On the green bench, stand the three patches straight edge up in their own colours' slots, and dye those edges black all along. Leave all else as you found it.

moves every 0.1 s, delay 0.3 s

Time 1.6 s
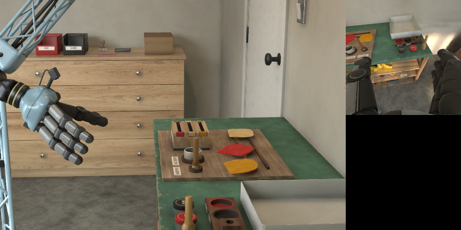C515 R449596560588547492487508401152t500408676i530590678m500590678r470590678e455477607

hold
Ri500503499r500503499
Ri500513494r500513494
Ri500520490r500520490
Ri500527483r500527483
Ri500521485r500521485
Ri500514489r500514489
Ri500507494r500507494
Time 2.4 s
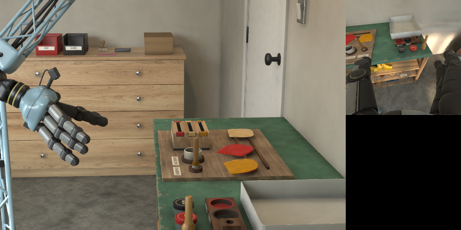C515 R449596560588547492487508401152t500407676i530610668m500590678r470610668e455477607

hold
hold
R505499501498501500500
R514499502496502499500
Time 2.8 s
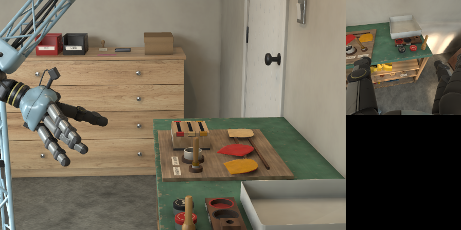C515 R449596560588547492487508401152t500407676i530624657m500590678r470624657e455477607

R529498504491504498500
R544497506487507498500e526488522
R557496510484509498500e534485531
R565496516483510499500e538483538
R568495521483512500500e539480543
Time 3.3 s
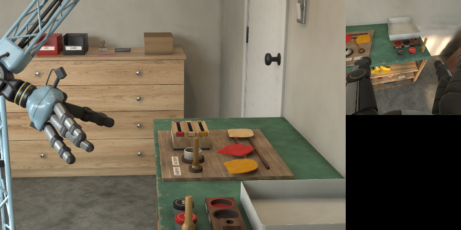C515 R457595561588545485483499401152t500407676i530625657m500590678r470625657e461474612

R567496527486513503500e539477548
R564495535489513505500e539472554
R560494541493512507500e537469559
R555495548496510509500e533466561
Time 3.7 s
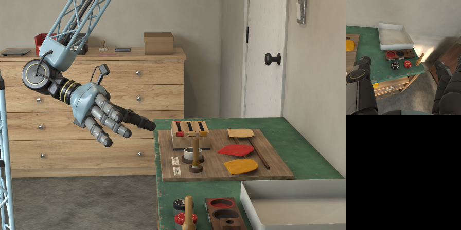C515 R483594567585538462469477408152t500407676i530625657m500590678r470625657e476466629

R550495552498509510500e528465562
R545494556501507511500e522462560
R542495559504505511500e516461557
R538494561505503511500
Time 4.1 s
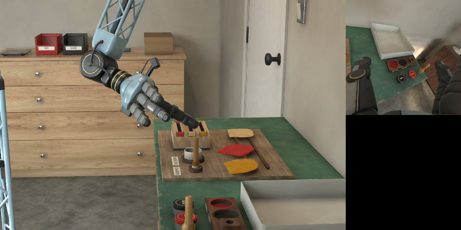C515 R507592584573542447459465416152t500407676i530625657m500590678r470625657e489453653

R534495562506501510500
R531494563507500510500
R529495564508499510500
R527496566508498509500e499471542
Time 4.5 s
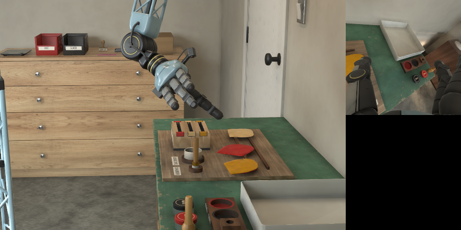C515 R523590608563555444459463417152t500407676i530625657m500590678r470625657e494439674

R524496566509496509500e497473537
R522496566509495508500
R520495565509495508500
R518497567509494508500
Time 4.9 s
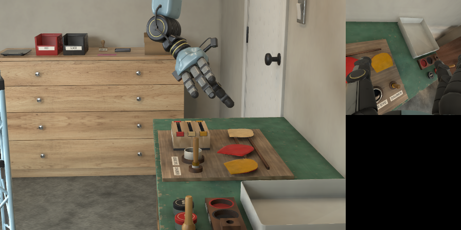C515 R534589635556568452465467412152t500407676i530625657m500590678r470625657e494427691

R517497567510494507500
R515497567510493506500
R513497567510492505500
R511496568511491505500
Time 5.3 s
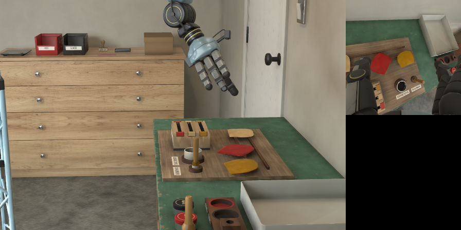C515 R542588662551579465475475406152t500407676i530625657m500590678r470625657e492418702

R510497568511491505500
R509497563510491504500
R508498557509492503500
R507498543507494503500
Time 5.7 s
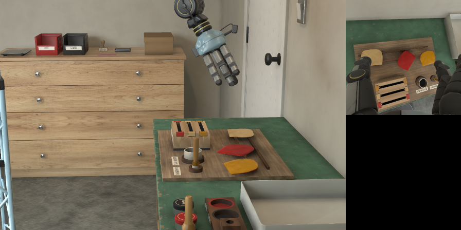C515 R547586691548586482487487402152t500407676i530625657m500590678r470625657e490413707

R505499529505496502500e499498500
R503499516503497501500e500500498
R501500506e500500496
Re500500495
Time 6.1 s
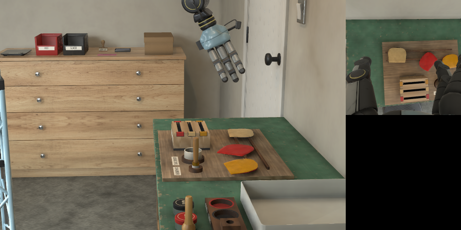C515 R550585712545589496497497400152t500407676i530625657m500590678r470625657e489412709

hold
hold
R500503500
R500510500e500510500
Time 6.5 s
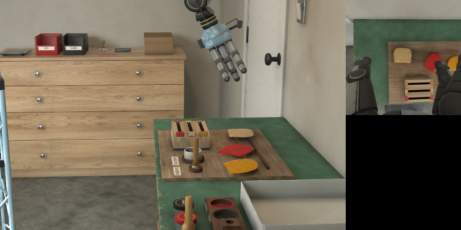C515 R551586715544590499499499400152t500407676i530625657m500590678r470625657e489412708

R500518500e500518500
R499524500e500524500
R500526500e501525499
R500526500e501525500
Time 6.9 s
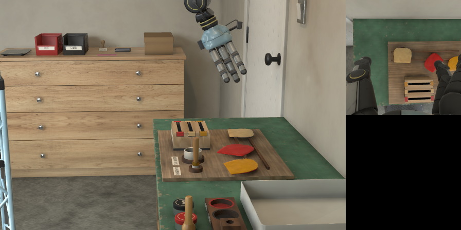C515 R551588715544590499499499400152t500407676i530625657m500590678r470625657e489416708

R500520500e499520500
R500510500e498511501
Re498503500
hold
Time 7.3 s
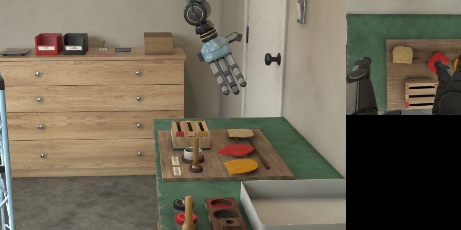C515 R551599715545590499499499400152t500407676i530625657m500590678r470625657e489426708

hold
hold
R500502500
R501507500t500504500m500496500
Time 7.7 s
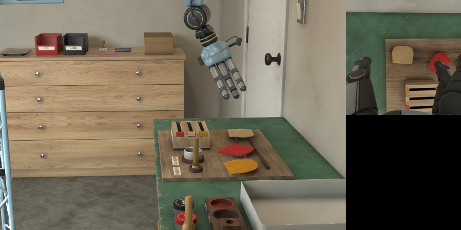C515 R551600715545589499499499400152t500407676i530625657m500590678r470625657e489427707

R502513500t500507500m500493500
R503517500t500510500m500491500
R502518500t500510500m500490500
R502519500t500509500m500490500
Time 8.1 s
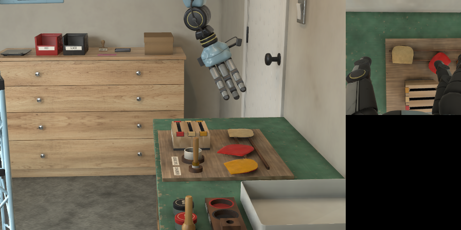C515 R551602715545590499499499400152t500410676i530625657m500587678r470625657e490430707

R503519500t500508499m500490499
R503520500t500507499m500497499
R503519500t500506500m500497500
R502520500t500498501i500499501m500493501r500499501
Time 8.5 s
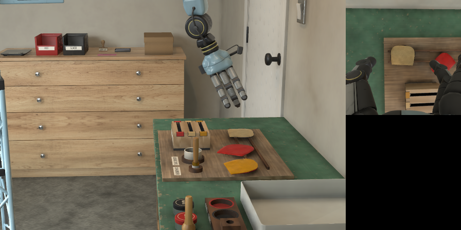C515 R552610715545590499499499400129t500422677i530625657m500574679r470625657e493437707

R503519500501501500500t500509502i500495505m500475501r500495505
R503519500t500499500i500501500m500499500r500501500e505518501
R503519499t500503499i500501499r500501499e505519502
R503520500e505520501
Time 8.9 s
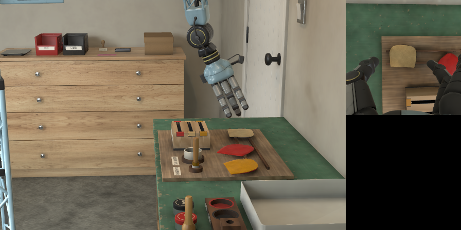C515 R553618715544590499499499400118t500425677i530624657m500567679r470624657e496445706

R503519500i500502498r500502498
R503519500
R502519500
R502519500
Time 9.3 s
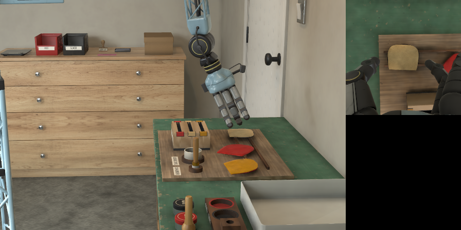C515 R555626715544590499498500400115t500429676i530622660m500567679r470622660e498452707

R502518500
R502516500
R501513500
R501512500
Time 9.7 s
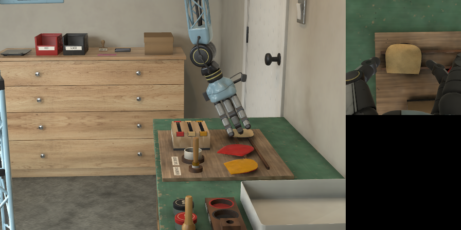C515 R556634715544590499498500400115t500430676i530623659m500568678r470623659e499460706

R501510500
R499509499
hold
hold
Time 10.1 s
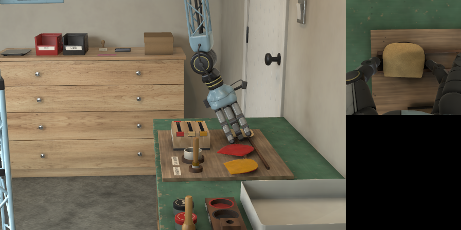C515 R556638715545590499498500400116t500429676i530623659m500568678r470623659e500464706

R499505500
R499502500t500504500i500502498m500497500r500502498
Rt500507500m500494500
Rt500506500
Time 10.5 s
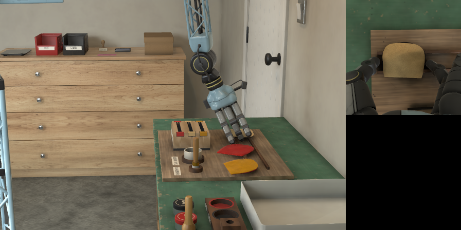C515 R556638715545589499498500400116t500429676i530623659m500568678r470623659e500464706

R499502499m500494500
Rm500493500
hold
Rt500504501m500495501
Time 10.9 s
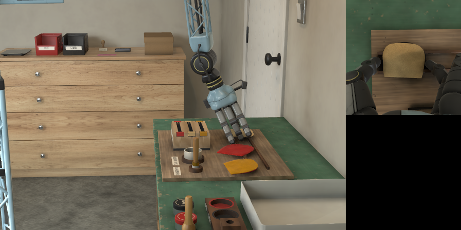C515 R556638715545589499498500400110t500432675i530622660m500565677r470622660e500464705

Rt500502501
Rt500503501i500499500m500493501r500499500
Ri500497502r500497502
Rt500504500i500497502r500497502
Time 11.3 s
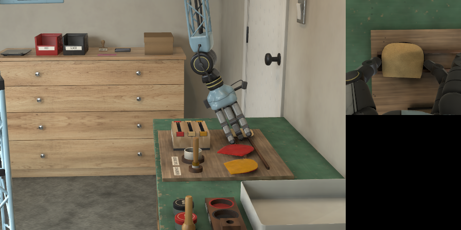C515 R556638715545589499498500400107t500432676i530622660m500563678r470622660e500464706

Ri500499500r500499500
hold
R499501500
R499495500
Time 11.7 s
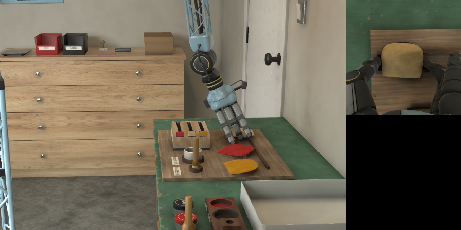C515 R556638715545589499498500400106t500433676i530613667m500562678r470613667e500464706

R499487500
R498475499499499500500
R495468497497495499500
R490470496491486497500
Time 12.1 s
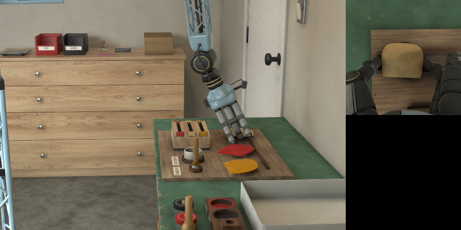C515 R556636715544590499498500400105t500433676i530611668m500561678r470611668e499462706

R487475495484478496500
R484476495480472495500
R482475494478470494500t500504500i500505496m500494500r500505496e490481546
R480475491478469494500e489486546
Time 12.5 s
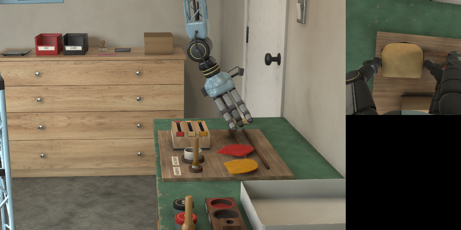C515 R553624713548588497516488402105t500433676i530611668m500561678r470611668e497450711

R481475491478469494500
R480476491477469494500
R480477491477469493500
R480480490478469493500
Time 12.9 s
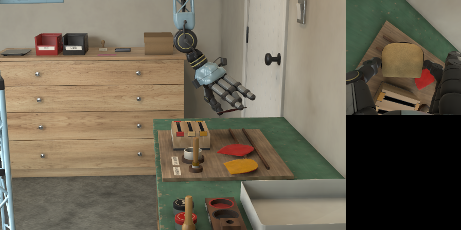C515 R545614710557582494552458426105t500433676i530611668m500561678r470611668e492443728

R481483490478469493500
R481486490478470494500
R481488491476471494500e489524542
R480492491474473493500e486534551
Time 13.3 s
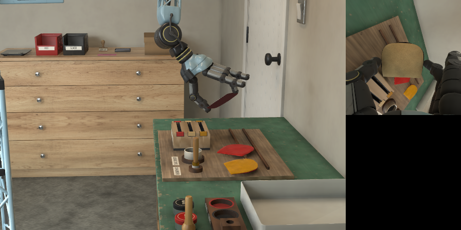C515 R537605706567575498571436471105t500433675i530611668m500561678r470611668e488443743

R480495491471476492500e480543561
R480498491469478492500
R481500492469478491500
R481503491469478491500e477558544
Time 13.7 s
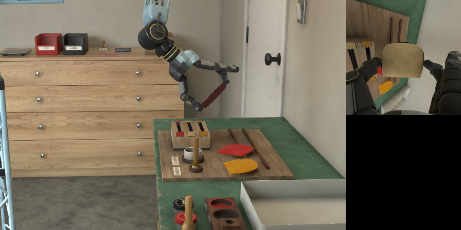C515 R529601702573568500566429524105t500433675i530611668m500561678r470611668e483455763

R481505490469478491500e489548521
R481507489469478491500e500540502
R480509489469478492500e503539495
R481509490470478492500e493551505
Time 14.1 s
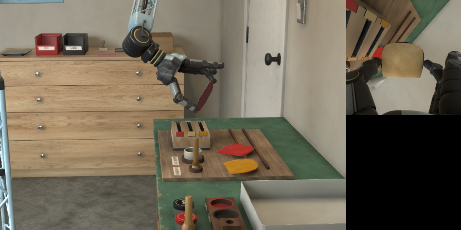C515 R522601699581559497543444571105t500433675i530611668m500561678r470611668e474476779

R483508492471479492500
R485508494473481493500
R489507495477483493500
R491510495486489495500
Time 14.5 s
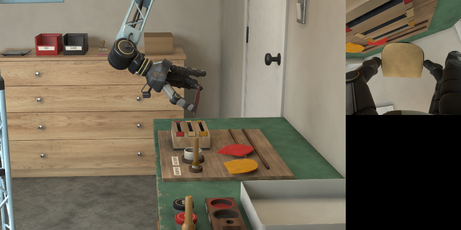C515 R514604695587549501512478597105t500433675i530611668m500561678r470611668e471495782

R492514495494496498500
R495511497
hold
hold
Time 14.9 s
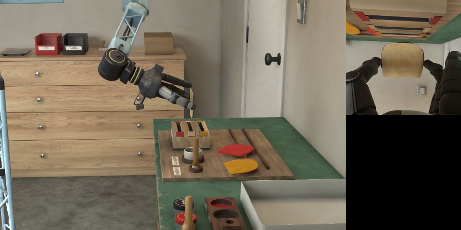C515 R510608693589545505494500600105t500433675i530611668m500561678r470611668e463513785

hold
R500506498
R500512497
R500514496
R500513497
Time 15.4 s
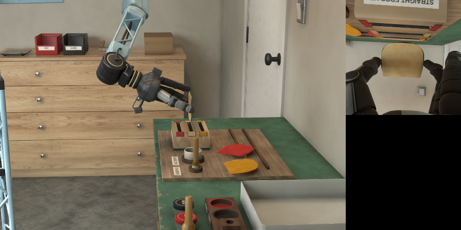C515 R510609693589545505495500600105t500433675i530611668m500561678r470611668e463515785

R499512499500500501500
R499512500
R500514500
R500517500
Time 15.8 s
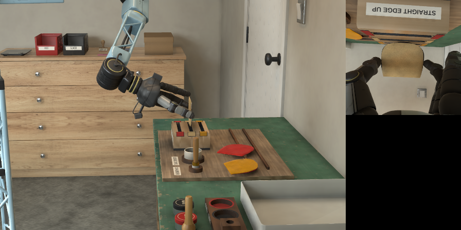C515 R510615691589545505495500600105t500433675i530611668m500561678r470611668e463519783

R500518500
R500515500
R500509500
Rt500503501i500504497m500495500r500504497
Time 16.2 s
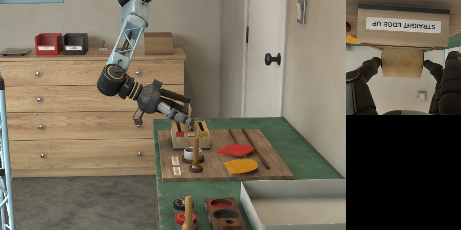C515 R510621691589545505495500600105t500433675i530611668m500561678r470611668e463523781

Rt500501500i500501499m500498500r500501499
Rt500499500i500501500m500501500r500501500
hold
Rt500499500m500501500
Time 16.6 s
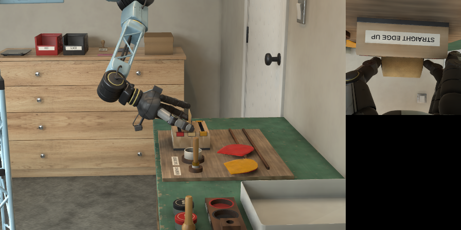C515 R510624692589545505495500600105t500432676i530611668m500561678r470611668e463524780

Rt500499500i500500501m500501500r500500501
Rt500496500i500507495m500505500r500507495
Rt500494500i500509493m500509500r500509493
Ri500507494
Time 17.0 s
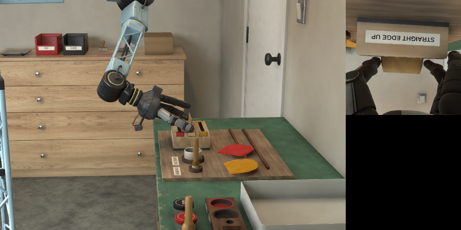C515 R510624692589545505495500600107t500432676i530611668m500562678r470611668e463524780

Rt500497500i500506495r500506495
Rt500499500i500508493
Ri500509492r500505496
Ri500505496r500505496
